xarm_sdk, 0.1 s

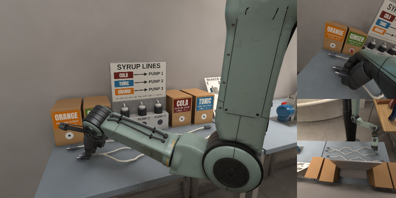R 571 103 61, 29 17 -94, 77 -63 12, 14, tips 19 40 148, 31 73 150, 8 73 149, -14 51 67. Base. Camera -28 319 438, 72 -64 -26, -67 -74 -1
arm.set_servo_cartesian([570.8, 103.2, 61.5, 173.0, -18.3, 52.7])
arm.set_gripper_position(104)
arm.move_thumb(19.2, 39.8, 148.2)
arm.move_index(30.5, 73.1, 150.2)
arm.move_middle(7.7, 72.9, 148.9)
arm.move_ring(-13.5, 51.5, 67.2)
base.move(0.0, 0.0, 0.0)

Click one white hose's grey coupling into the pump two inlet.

arm.set_servo_cartesian([571.2, 82.8, 66.4, 173.0, -18.3, 47.7])
arm.set_gripper_position(0)
arm.move_thumb(22.2, 58.8, 142.2)
arm.move_index(28.5, 62.2, 146.2)
arm.move_middle(7.7, 65.9, 145.9)
arm.move_ring(-13.5, 51.6, 67.2)
base.move(0.2, 0.0, 0.0)
